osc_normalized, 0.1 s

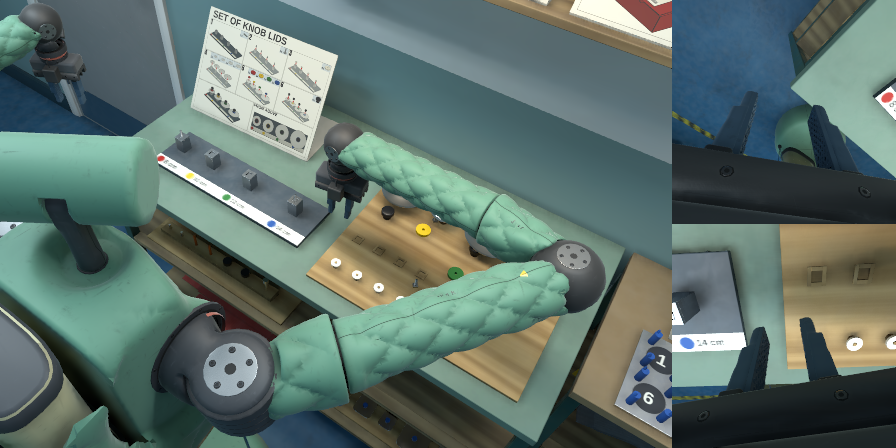R 595 -77 119, 0 1 -100, 18 -98 -1, 30. L 450 663 184, 0 0 -100, 48 -88 0, 48. Base. Camera -149 -531 1124, 54 34 -77, 57 -82 4

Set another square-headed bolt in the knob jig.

[-0.008, -0.153, -0.003, -0.017, 0.001, 0.067, 0.45, 0.000, 0.000, 0.000, 0.000, 0.000, 0.000, 0.12, 0.000, 0.000, 0.000]
